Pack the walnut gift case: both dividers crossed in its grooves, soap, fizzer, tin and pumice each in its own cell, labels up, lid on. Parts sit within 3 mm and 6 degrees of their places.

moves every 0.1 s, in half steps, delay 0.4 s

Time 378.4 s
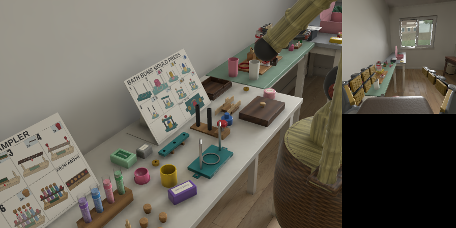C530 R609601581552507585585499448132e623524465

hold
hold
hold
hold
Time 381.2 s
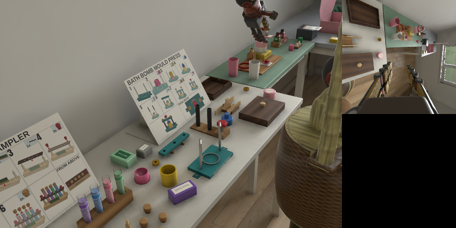C530 R586612602539575554534434567036e614504495

R447550514452436497500
R444556515455436500500
R444566515458434505500
R446576513462434509500
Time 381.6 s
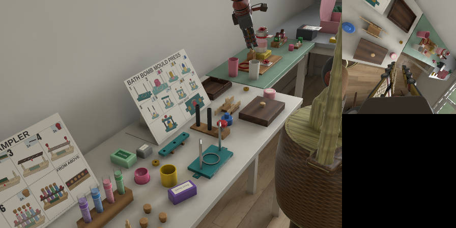C530 R576620605530588538500461592019e608504504

R450592511468438512500
R454602510474444514500
R466606508480454514500
R478600504487464512500
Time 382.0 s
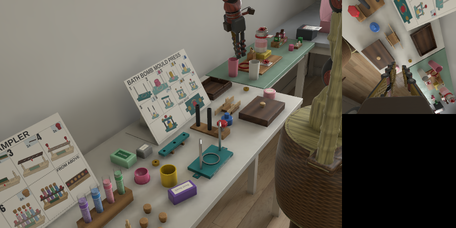C530 R561636609514598515450494586019e598511524

R489584501494478510500
R497566497
R501542496501498501500
R501526496
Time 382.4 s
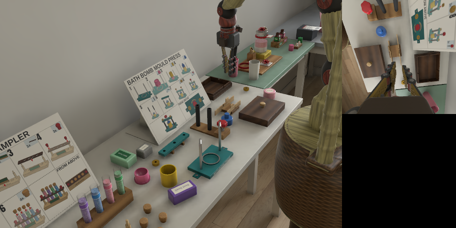C530 R553659611502600501424501565019e591522540

R501508499
R503502497
hold
hold
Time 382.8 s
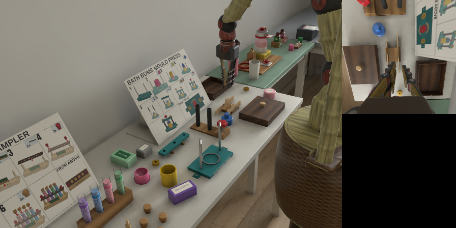C530 R552669611500600500421500561019e589527544

hold
hold
hold
R503494497
hold
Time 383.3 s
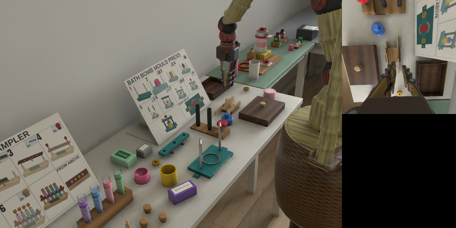C530 R552670611500600500421500561019e589527545

hold
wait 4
R500510497
R500526494
R500542492
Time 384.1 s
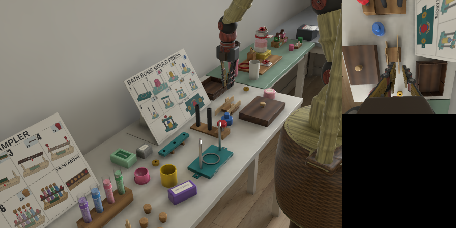C530 R552670611500600500421500561019e589527545

R498550493
R500552494
R501550496
R503542497
R501532499499500501481
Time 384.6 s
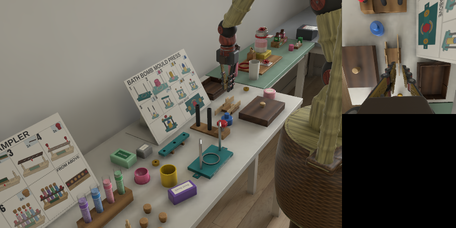C530 R552677610500600500421500561019e586531548

R500518500
R501510499
hold
hold
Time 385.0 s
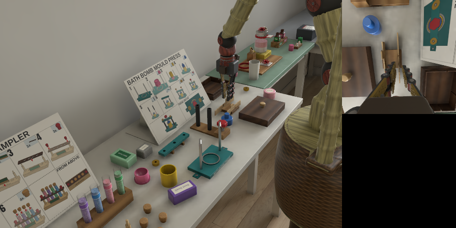C530 R552688610500600500421500561019e584537552

hold
hold
hold
R501478499
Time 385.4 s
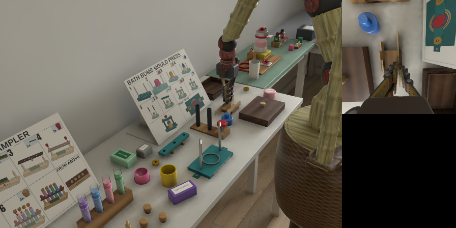C530 R552690610500600499421500561004e584538553

R503458500500504500500
R513442512501528501500
R527440527501554501500
R538448545503572503500
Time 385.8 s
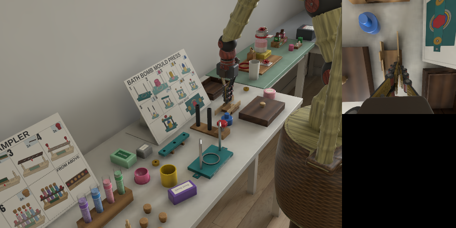C530 R552690610500600499421500561003e584538553

R539462556506578502500
R529474558509580505500
R517480556512580511500
R504484549515580513500
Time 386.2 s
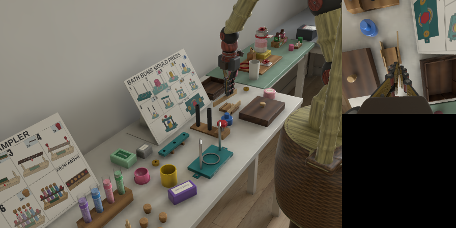C530 R555680613499600501435499576003e588532550

R493484547515580516500
R486488546511580518500
R483490546508580518500
R480492547502580518500
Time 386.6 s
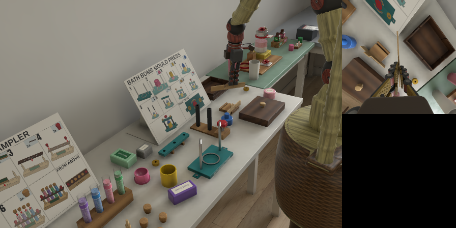C530 R561674627495599509497491600003e594531551

R478494542495580517500
R478494542488580513500
R478496540484580509500
R474498538482580505500
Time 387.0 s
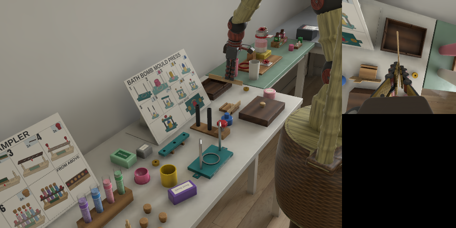C530 R559672636492598519548487587003e594532552

R468502533480580504500
R458506527482580502500
R447508520484580500500
R441512512490576499500
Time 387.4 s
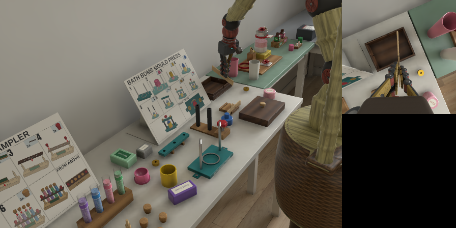C530 R554672646494599516589499545003e591538559

R441516503496568499500
R452520497497556500500
R466520496499544501500
R481516497501532501500
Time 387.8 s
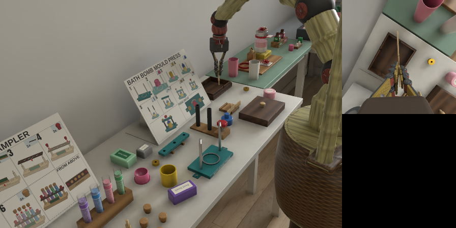C530 R543674653499600503598501479003e582553569

R493510496501520501500
hold
hold
hold
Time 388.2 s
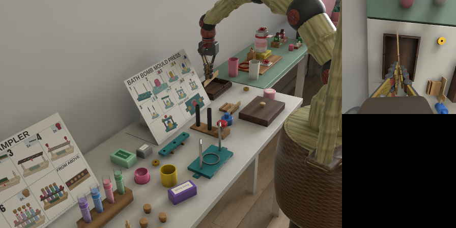C530 R534678653500600500584500446003e577558570

hold
hold
hold
hold
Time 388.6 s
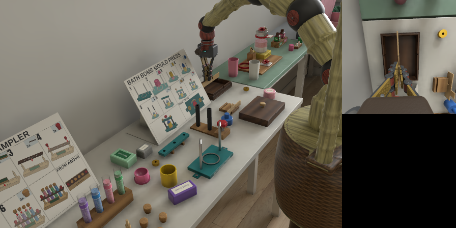C530 R533680653500600501579500439003e577559570

R500498497
R498502496500502500500
R497504495
R498504496
R500504497
hold
R501500499
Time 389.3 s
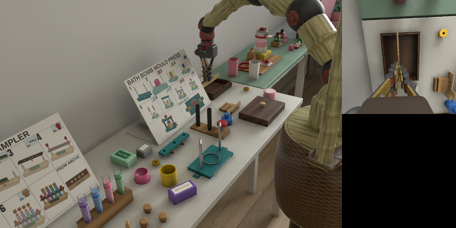C530 R533681653500600500579500438003e576560571

R500500497
R501502496
hold
R500496497
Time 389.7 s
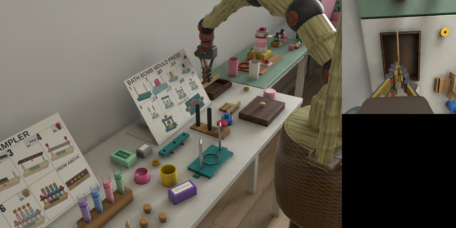C530 R533682653500600501579500438003e576561571

hold
R501496499
hold
hold
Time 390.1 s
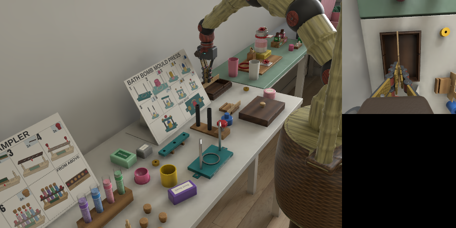C530 R533683653500600501579500438003e576561571

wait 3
R503498497
hold
R504498496
R501500496
hold
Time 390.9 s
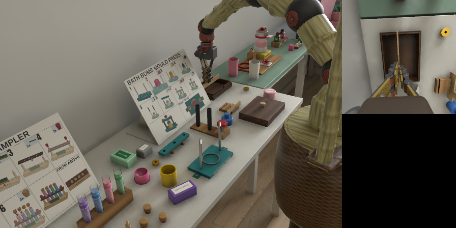C530 R533683653500600501579500438003e576561571

R500498497
R501498499
R501502499
R500506497
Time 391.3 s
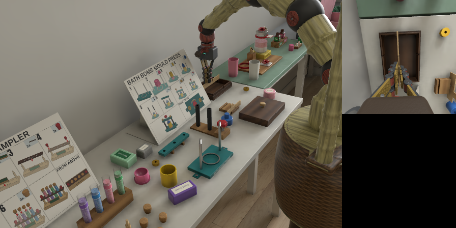C530 R533683653500600500579500438003e576561571

R500506497
R500506497
R500506497
R500506497
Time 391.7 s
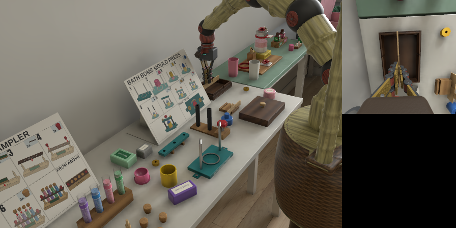C530 R533684653500600500579500438003e576562571

R501506499
R501506499
R501506499
R500506497
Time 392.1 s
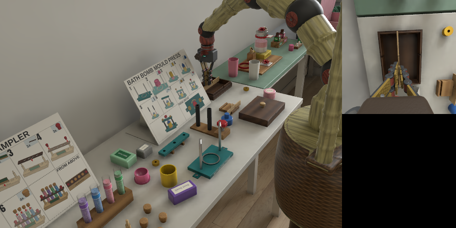C530 R533687653500600500579500438003e576563572

R500506497
R500506497
R501504499
R501496499
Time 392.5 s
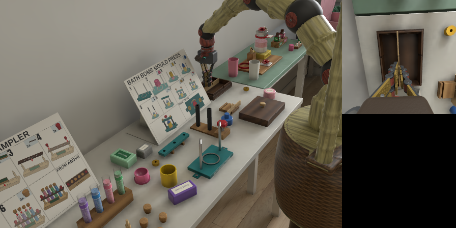C530 R533689653500600501579500438003e575564572

hold
hold
hold
hold
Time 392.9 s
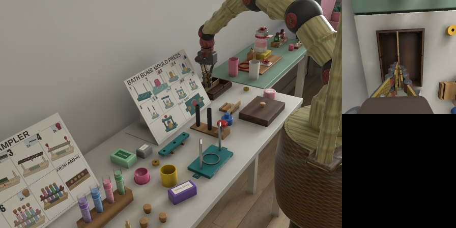C530 R533690653500600501579500438003e575565573

hold
R501496496500500500510
R501496496500500500506
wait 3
R501496499
hold
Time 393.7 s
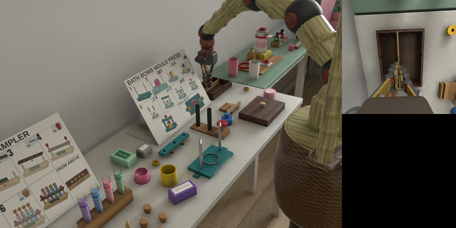C530 R533690653500600500579500438003e575565572

hold
R500496497
hold
hold
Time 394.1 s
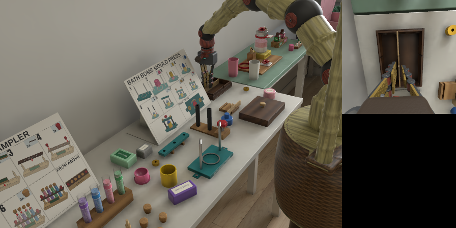C530 R533690653500600500579500438016e575565573

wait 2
R500478497
R502458494
R509430478503500503500
R516418458506500502507
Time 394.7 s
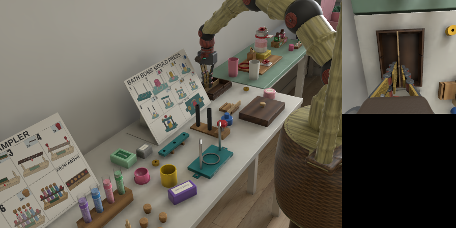C530 R533690653500600500579500438012e575565573

R522430439515500508500
R527460425522500511500
R531476417525500514500
R536480406525500514500
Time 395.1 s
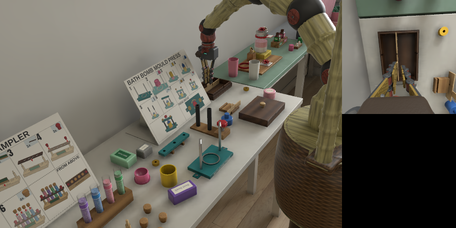C530 R535678649499600503579503438012e578553567

R540486391519500512500
R544490381497500500500
R546494383478500489500
R542502393468500482500
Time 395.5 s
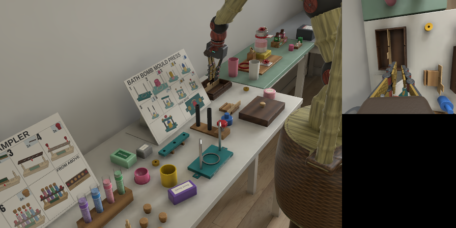C530 R540671634490598519578520440017e584537554

R538510403466500481500
R531518423475500486500
R524522443485500492500
R515520465493500496500
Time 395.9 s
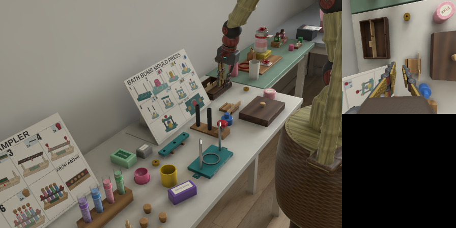C530 R550671607493599513578514439019e591524538

R506514484
R502508494
Re486500522
hold
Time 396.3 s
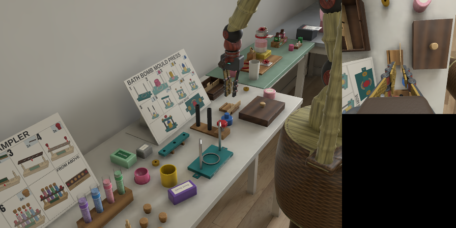C530 R555675594500600501579501438019e590524537

hold
hold
hold
hold
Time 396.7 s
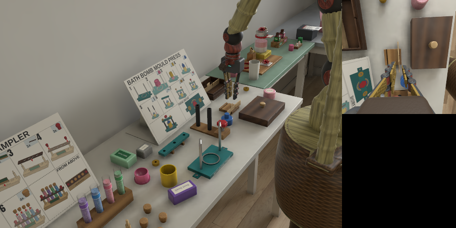C530 R555677593500600501579500438019e589524538

hold
R501512499
R501526499
R503540497499500499500
R501544499
R501542499
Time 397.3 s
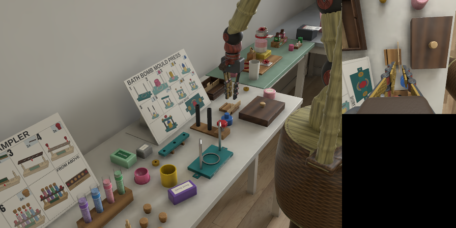C530 R555677594500600501579501438019e589524538

R503530500501500501481
R503518500
R501508499
R501502499
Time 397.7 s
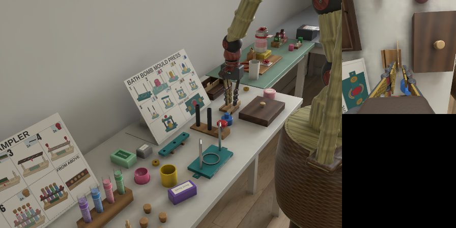C530 R555686593501600500579499438019e586529543

hold
R501498499
hold
hold
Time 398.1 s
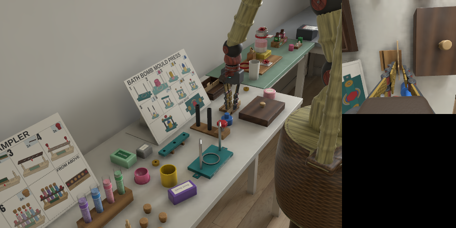C530 R555690593500600500579500438017e584532545

R501480499
R503460503500496500500
R507440522501476501500
R514434545506454502500
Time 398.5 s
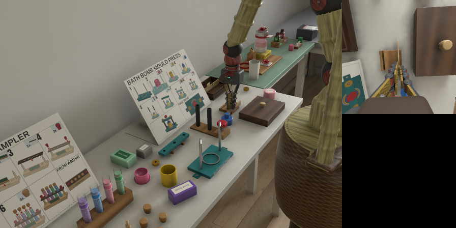C530 R555690594500600500579500438004e584532545

R514444574516442506500
R513466594526438507500
R506480604534436504500
R499484606537436501500
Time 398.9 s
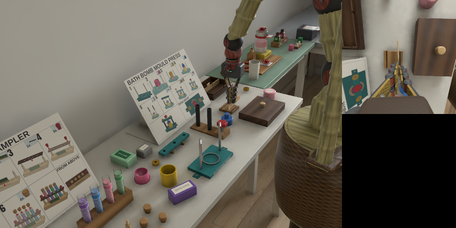C530 R556680598499600503588502453003e589527542

R492490605525436496500
R482492604511436488500
R473498602493438481500
R467500594480440477500
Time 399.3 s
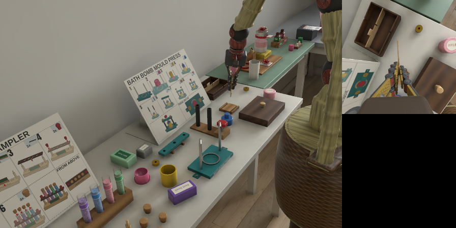C530 R558675620490597521599510500003e594527544

R465506581478442480500
R464510570481444486500
R469516550487452491500
R475518534496460496500
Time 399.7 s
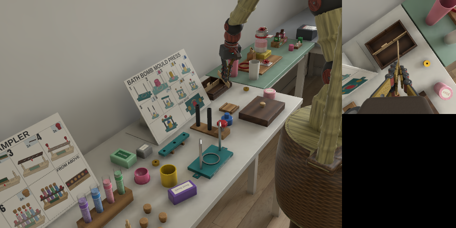C530 R553675642494599512589500545003e589539559

R485518516500472500500
R493512507501484501500
R499506501501492501500
hold
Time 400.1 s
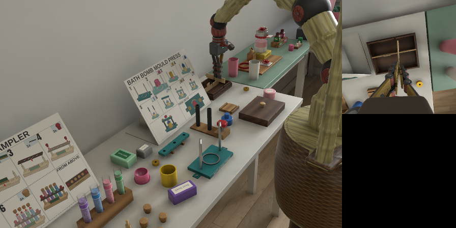C530 R546679655500600499567501574003e583555571

hold
hold
hold
hold
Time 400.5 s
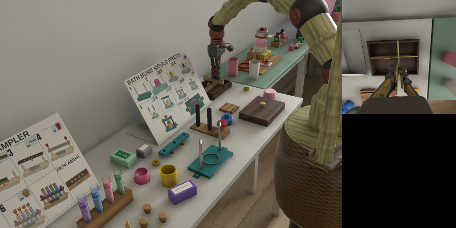C530 R545681656499600500561501579003e583558573

R498496496
hold
hold
hold
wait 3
